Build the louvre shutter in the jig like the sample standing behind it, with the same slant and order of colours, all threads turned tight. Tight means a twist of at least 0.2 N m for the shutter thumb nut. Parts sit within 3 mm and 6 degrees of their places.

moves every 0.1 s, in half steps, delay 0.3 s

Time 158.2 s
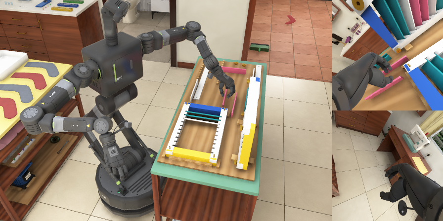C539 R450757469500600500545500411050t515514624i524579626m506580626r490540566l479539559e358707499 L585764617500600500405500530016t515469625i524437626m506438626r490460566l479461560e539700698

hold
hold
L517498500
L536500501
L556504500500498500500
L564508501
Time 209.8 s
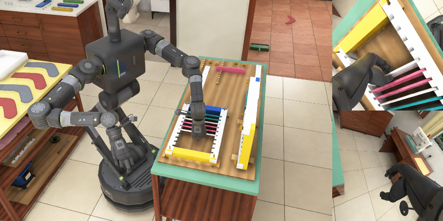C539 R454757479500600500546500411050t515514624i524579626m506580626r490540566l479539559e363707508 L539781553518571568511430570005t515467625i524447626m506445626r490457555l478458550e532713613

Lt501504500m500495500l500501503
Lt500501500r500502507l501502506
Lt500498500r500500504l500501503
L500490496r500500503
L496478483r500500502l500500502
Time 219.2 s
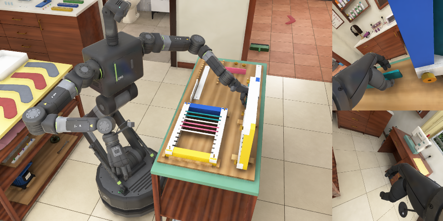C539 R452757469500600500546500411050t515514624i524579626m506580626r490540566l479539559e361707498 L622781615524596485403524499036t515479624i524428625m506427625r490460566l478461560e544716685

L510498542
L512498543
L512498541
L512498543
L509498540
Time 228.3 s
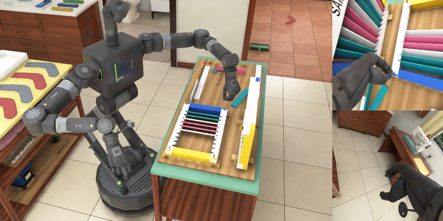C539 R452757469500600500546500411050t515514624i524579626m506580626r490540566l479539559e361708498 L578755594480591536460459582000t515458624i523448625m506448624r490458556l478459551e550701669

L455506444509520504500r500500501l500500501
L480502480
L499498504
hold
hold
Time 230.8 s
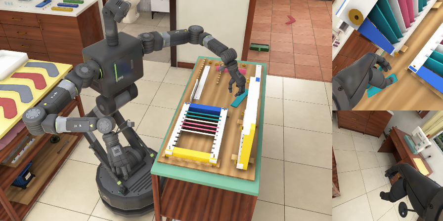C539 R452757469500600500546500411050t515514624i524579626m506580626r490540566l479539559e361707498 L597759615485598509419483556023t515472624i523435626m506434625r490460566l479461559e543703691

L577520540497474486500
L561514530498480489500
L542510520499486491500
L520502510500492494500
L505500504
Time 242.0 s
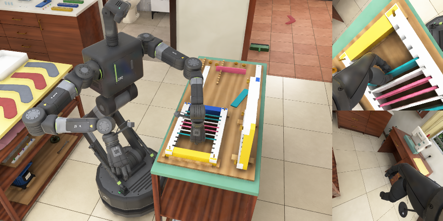C539 R452757469500600500546500411050t515514624i524579626m506580626r490540566l479539559e361707498 L537781546517574565514432572002t515463625i523447626m506445625r490457556l478458551e534713608

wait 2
Lt502491497i499505498m500504498
Lt499500500i500501500m500501500
Lt500501500i500499500m500499500
Lt500501500i499499500m500498500
Lt500502500i500495501m500498500
Lt500502500i500497500m500497500
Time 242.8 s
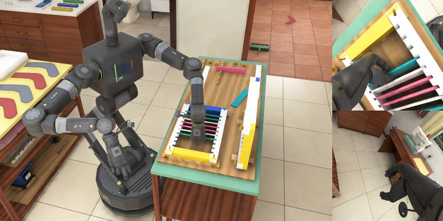C539 R452757469500600500546500411050t515514624i524579626m506580626r490540566l479539559e361707498 L537781546517574565514432572004t515465625i524446627m507445626r490457556l478458551e534713607

Lt501506499i501488500m500494500r500500503l501502502
Lt501504499i500491499r500501504l501502503
Lt500501499r500502507l500502506
Lt500499500i500498499l500501504
L498490495r500500503
L494478483r500500502l501500502
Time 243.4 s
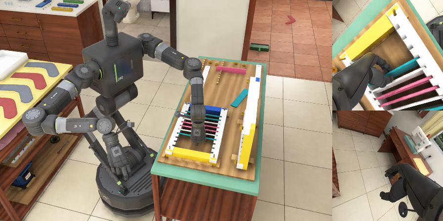C539 R452757469500600500546500411050t515514624i524579626m506580626r490540566l479539559e361707498 L537781546517574565514432572016t515470625i523439627m507439626r490458558l479460553e534713607

L489464472r500500502
L491456469
L493450474r500500502l500500502
L495446485l500500501e491466484
L511446511496494500500r500501501
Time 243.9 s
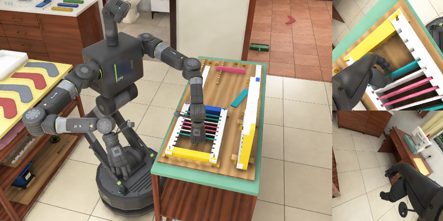C539 R452757469500600500546500411050t515514624i524579626m506580626r490540566l479539559e361707498 L536778543517574565514432572017t515469625i523437626m507437626r490459564l479461558e532712605

L534454545491484501500
L559466576486476503500
L570476591481472504500
L573480596480470503500
L573482596480470501500e550492622
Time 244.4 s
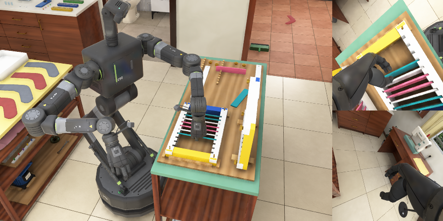C539 R452757469500600500546500411050t515514624i524579626m506580626r490540566l479539559e361708498 L538766542515575564511434575017t515469625i523437626m507437626r490460566l479461559e534705606

L571482595483470500500
L573484596481468499500
L572488598481468499500
L576492599482468497500
L574494599482470497500e499496615
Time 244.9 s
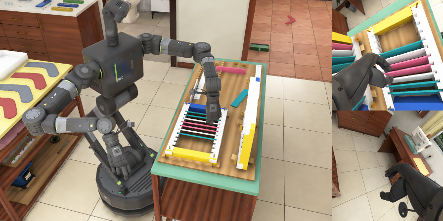C539 R452757469500600500546500411050t515514624i524579626m506580626r490540566l479539559e361707498 L555761564499585553491447585017t515469625i523437626m507437626r490460566l479461559e549703637

L574496599481470495500
L570498597481470495500
L570502597483470494500
L570504597484470492500
L570506597482470491500
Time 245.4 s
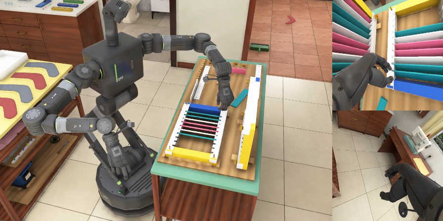C539 R452757469500600500546500411050t515514624i524579626m506580626r490540566l479539559e361708498 L573760587489593536467463587017t515469625i523437626m507437626r490460566l479461559e550703666

L570508597483470489500
L570510597485470490500
L569512595485468488500e472494558
L569512595485468488500e471490553
L566514591486470486500
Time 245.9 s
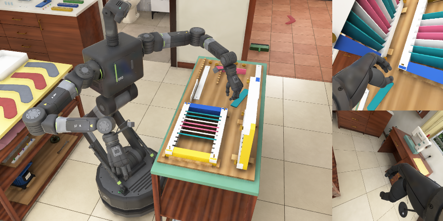C539 R452757469500600500546500411050t515514624i524579626m506580626r490540566l479539559e361708498 L591762611488598518443478579017t515469625i523437626m507437626r490460566l479461559e544704689

L563514588488472487500
L551512573490476488500
L539508555493482491500
L522504532496490494500
L510500512
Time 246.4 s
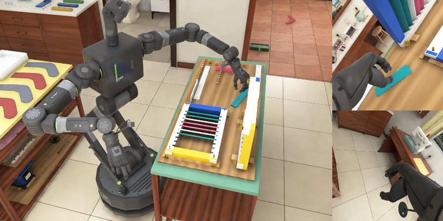C539 R452757469500600500546500411050t515514624i524579626m506580626r490540566l479539559e361708498 L608765633496600504423494564017t515469625i523437626m507437626r490460566l479461559e537703701

hold
hold
hold
hold
hold
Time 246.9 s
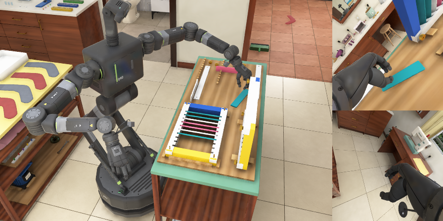C539 R452757469500600500546500411050t515514624i524579626m506580626r490540566l479539559e361708498 L614767641500600500418500557017t515469625i523437626m507437626r490460566l479461559e535703704

hold
hold
hold
L498498495
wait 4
Lt499503501i500495501m499503498
Lt500516502i499482502m498513487
Lt499531501i496468501m499519469
Lt501535498i493465497m500515458
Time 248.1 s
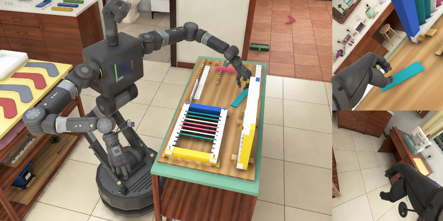C539 R452757469500600500546500411050t515514624i524579626m506580626r490540566l479539559e361708498 L614767640500600500418500557017t515469625i523437626m507437626r490460566l479461559e535703704

Lt500528496i493475495m501505468
Lm501500483
Li498496499m501501494
Lm500500495
hold
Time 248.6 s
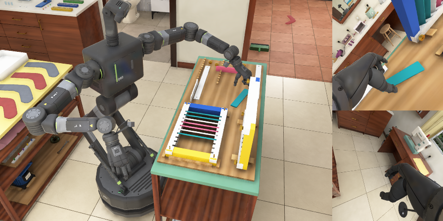C539 R452757469500600500546500411050t515514624i524579626m506580626r490540566l479539559e361708498 L614767640500600500418500557062t515505625i517398625m506457583r490460566l479461559e535703704

hold
L498506499t501492502i500507502
L498516499t501487502i500513502
L500520500t501485500i500516499
L500520500t500488495i500512495
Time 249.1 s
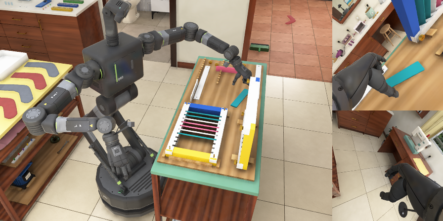C539 R452757469500600500546500411050t515514624i524579626m506580626r490540566l479539559e361708498 L614767640500600500418500557071t515512623i515394624m506457574r490460566l479461559e535703704

L500520500t500489489i500510488
L498520499t500489485i500509486
L498518499t501489496i501507498m500500499r500500499l500500499
L498520499t499501499i500499498m501500500r500499500l501500500
L500520500t499500497i500501498
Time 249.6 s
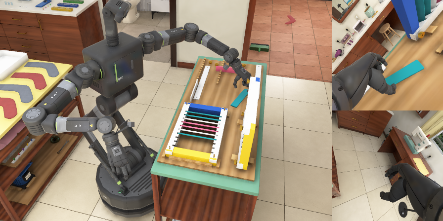C539 R452757469500600500546500411050t515514624i524579626m506580626r490540566l479539559e361708498 L614771640500600500418500557041t516492620i515415620m506457574r490460566l479461559e536705703

L500520500t500493494i501509495m500500499r500500499l500500499
L500518500t500502498i500500497m499500500r500501500l500500501
L498520499t500501500i500499500
L499520497t500495500i500504498m500500498r500500499l500500499
L498520499t500501497i500499497m500500501r500499500l501500500
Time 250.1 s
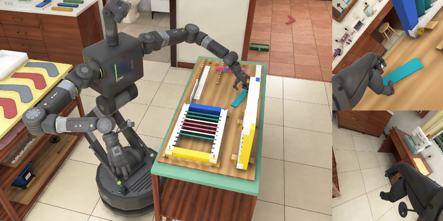C539 R452757469500600500546500411050t515514624i524579626m506580626r490540566l479539559e361708498 L614777640500600500418500557029t515484610i516423611m507457574r490460566l479461559e536706702

L500518500t500499500i500501499m501500500l500500499
L500518500t501503498i500496499m500500502r500500501l500500501
L500520500
L498522499
L498522499t500501499
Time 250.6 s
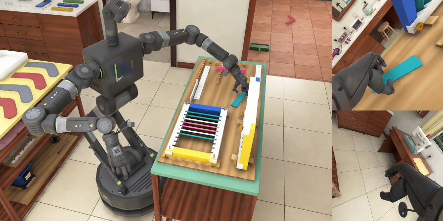C539 R452757469500600500546500411050t515514624i524579626m506580626r490540566l479539559e361708498 L614782640500600500418500557028t515483609i516424608m506457574r490460565l479461559e537708701

L498524499
L500522500
L500520500
L500512500
hold
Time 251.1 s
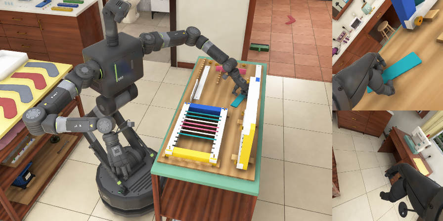C539 R452757469500600500546500411050t515514624i524579626m506580626r490540566l479539559e361708498 L614788640500600500418500557029t516484607i516422608m506457575r490460566l478461560e538710699

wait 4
Li499499500
Lt499500500
hold
hold
Lt500498500i500502500
Lt501495500i501505500
hold
Lt501495500i501505500
Li500505500
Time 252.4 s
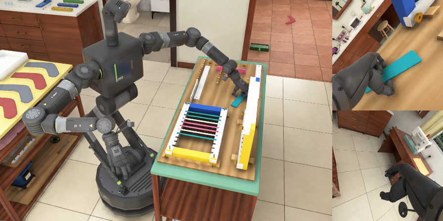C539 R452757469500600500546500411050t515514624i524579626m506580626r490540566l479539559e361708498 L614790640500600500418500557030t516484607i516422608m506457575r490460566l478461560e538711698

Lt500501500i500501500
Lt500499499i500503499m500500498r500500499l501500499
Lt500496499i501505499m500500497r500500497l501500497
Lt500494499i501505499m500500497
L497494501i501506499m500500497r500500497l501500497
L497486501t501493499i501507499m500500497r500500497l501500497
L498474499m500500497r500500497
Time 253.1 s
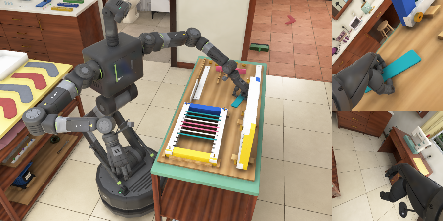C539 R452757469500600500546500411050t515514624i524579626m506580626r490540566l479539559e361708498 L614790640500600500418500557023t516480606i517427607m506456573r490460565l479461559e538711698

L498466499m500500497r500500497l500500498
L498456499m500500497r500500497l500500498
L500450500
L500446500m500500497r500499498l500499498
L500446500
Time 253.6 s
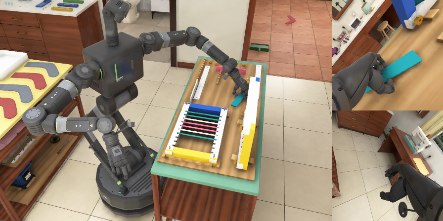C539 R452757469500600500546500411050t515514624i524579626m506580626r490540566l479539559e361708498 L614787640500600500418500557022t517480607i517428608m506456568r490460560l479461554e538709700

L500442500
L498444499m500499498r499499499l500499499
L498450499
L498458499
L500474500r500499499l500499499
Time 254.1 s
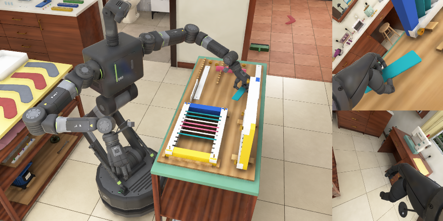C539 R452757469500600500546500411050t515514624i524579626m506580626r490540566l479539559e361708498 L614774640500600500418500557022t517480607i517428608m506456565r491460558l479460552e536706703

L500488500
hold
hold
hold
hold
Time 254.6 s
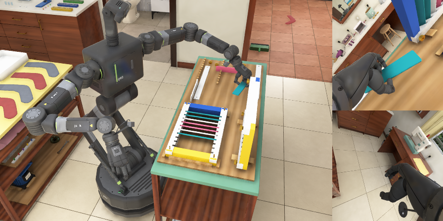C539 R452757469500600500546500411050t515514624i524579626m506580626r490540566l479539559e361708498 L614766640500600500418500557023t517480607i517428608m506455563r490458556l478458551e535704704

hold
R505496508498492499500t500506500i500493500m500494500 L492480493499504497500
R512492519494484498500t500511500i500488500m500488500 L483464483497508497500
R518488530491476495500t500505499i499497499m500497499 L467460464494516493500
R523484536491472495500t501515497i499492498m500492497r500500498l500500498 L451472447493524491500
R526484540492470493500t500502500i500497500m500496500r501500500l500499500 L441480437491530490500e491490514
R527484540490468492500t500501501m500496501r500500501l500500501 L438484432491532490500e495490509
R526484540490468492500t500501500i500499500m500499500r500500501l500500501 L439486434488532491500
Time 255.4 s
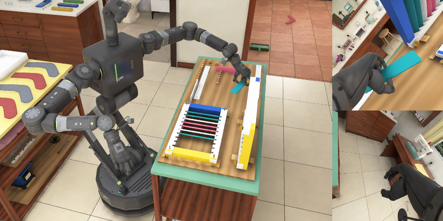C539 R455755473502600496556495417035t515522624i524571625m506572625r490540566l479539559e360707498 L610760635503600497422504563023t517480607i517428608m506455563r490458556l478458551e534703706

R526484540492468493500t501516496i499492498m499493497r500500498l500501498 L439488434488532491500
R526484540493468491500t500501500i500500499m500499500r499500500l501500500 L441486435488530491500
R527484540493468489500t499496501i500502500m500501501r500500501l500500501 L442486433488530493500
R526484540493468489500r500500501 L442486433488532493500
R527484540493468489500 L441486435487532495500
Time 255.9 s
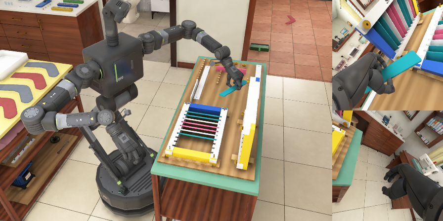C539 R462751483510599490576485436015t516534622i523564624m506565624r490540565l479539558e359707498 L595757619510599487443516580023t517480607i517428608m506455563r490458556l478458551e533702708

R526484538495468490500i500500501 L443486436485530494500
R526484538495468490500 L441486435485530494500
R526484538496468488500 L443486436487532495500
R528484538496468488500 L441486435486532497500
R526484538498468489500 L444488434485530499500
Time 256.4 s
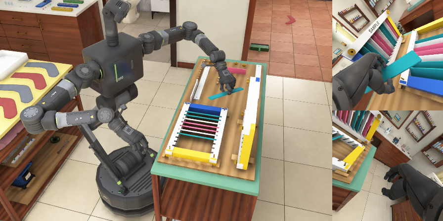C539 R469748493522597489588475460026t515527624i524567625m506567625r490540566l478539560e358707499 L581754602510596473467528590023t517480607i517428608m506455563r490458556l478458551e534703706

R526484538498468489500 L444486434485530499500
R526484538499468487500 L444488434485532499500
R526486538499468487500 L445486436485532501500e519520460
R527486536498468489500 L445488436485530501500e521520457
R527484536500468489500 L446486435485530501500
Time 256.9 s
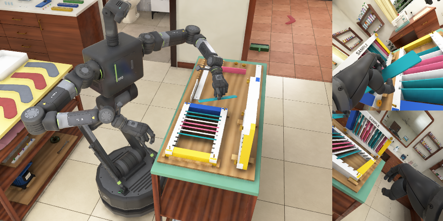C539 R477744503534594494593465487026t515527624i523567626m506567625r490540566l478539560e360707498 L566751585503592460492540591023t517480607i517428608m506455563r490458556l478458551e538707699

R526484538502468488500 L446488435485530501500t499493497r500499500
R526482538503468486500e523502491 L444484434484532503500
R526484538502468488500 L444486434486532503500
R527484536502468488500 L444488434485532505500
R529486537502468488500 L446488435485530505500
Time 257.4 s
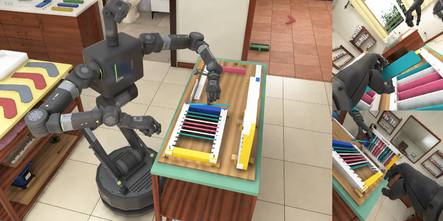C539 R484740512544590505589456512026t515527624i523567626m506567625r490540566l478539560e364709497 L552747568491586450516551584023t516480607i517428608m506455563r490458556l478458551e543713688

R529486537502468488500 L446486435487530506500
R526484538504468489500 L446486435487530506500e505530419
R526484538504466489500 L446486435487530506500e503526413
R528482538507466488500 L446486435486530508500e497526411
R528482538507468488500 L449486438488530508500
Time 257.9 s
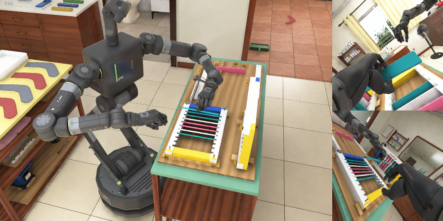C539 R491736522549585519578447534026t515527624i523567626m506567625r490540566l478539560e372713494 L538744552473579445534561571023t516480607i517428608m506455563r490457556l478458550e546723671

R528482538506468489500 L457490450491524507500
R528484538506468489500 L469492465494516504500
R528484538508468490500e563528503 L482494485497508501500
R526484538507470492500
R522486532507476494500
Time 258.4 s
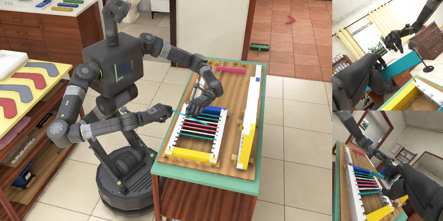C539 R498732531549579538560438551026t515527624i523567626m506567625r490540566l478539560e385722493 L526742536455571446545570555023t516480607i517428608m506455563r490457556l478458550e545729650

R517490523504482495500
hold
R500496504 Lt501493498i501507497
hold
hold
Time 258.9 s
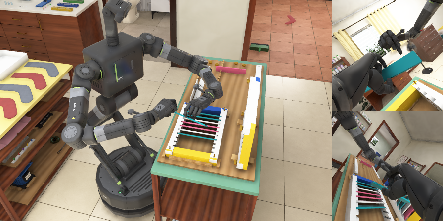C539 R504729539544573552545432558026t515527624i523567626m506567625r490540566l478539560e399728494 L524741535454571447546571554023t516480607i517428608m506455563r490457556l478458550e544730646

hold
hold
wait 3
R497500501 L499498504
hold
hold
